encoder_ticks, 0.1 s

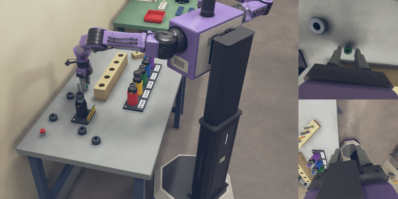R joints 147 97 43 120 -46 -126 113, 390 -420 273, 0 0 -100, -68 -73 0, 54. L joints 96 43 44 72 -53 -62 -113, 562 363 41, 0 0 -100, 50 -86 -1, 41. Torso joints 826. Base. Camera -848 1182 1125, 59 -55 -60, -67 -74 1
3720,3147,2533,3411,1528,618,3332,54,3141,2537,2549,2865,1448,1344,761,41,826,0,0,2048

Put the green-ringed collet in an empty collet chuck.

3720,3147,2533,3411,1528,618,3332,54,3134,2534,2549,2860,1445,1352,757,41,826,0,0,2048
